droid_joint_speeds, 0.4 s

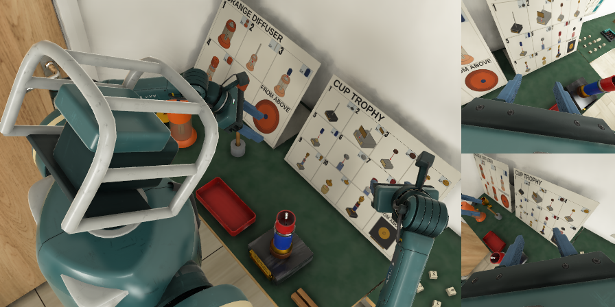R joints 47 26 -25 100 -117 84 -14, 559 -107 1115, 42 60 -68, 82 -58 0, 59. L joints 10 60 -17 120 -119 52 -1, 476 251 1000, 60 -42 -68, -58 -82 0, 64. Torso joints 480. Base. Camera -41 -436 2021, 32 51 -80, 84 -54 0

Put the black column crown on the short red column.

[0.00, 0.00, 0.00, 0.01, 0.00, 0.00, 0.00, 0.47, -0.19, 0.12, 0.14, 0.03, -0.03, -0.09, 0.12, 0.38, 0.000, -0.001, -0.001, 0.001]
